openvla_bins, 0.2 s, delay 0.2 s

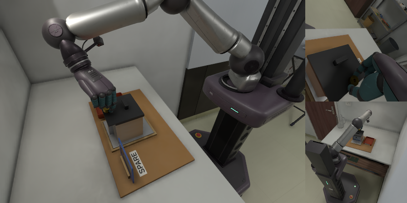R -147 18 514, -4 78 63, 85 36 -39, 10, tips 16 29 124, 15 64 125, 7 45 63, -10 43 56, -22 42 51. Camera 1240, 3 -77 -63

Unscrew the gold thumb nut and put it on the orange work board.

128 128 128 127 128 128 57 128 125 128 128 132 128 128 127 132 128 127 131 128 127 130
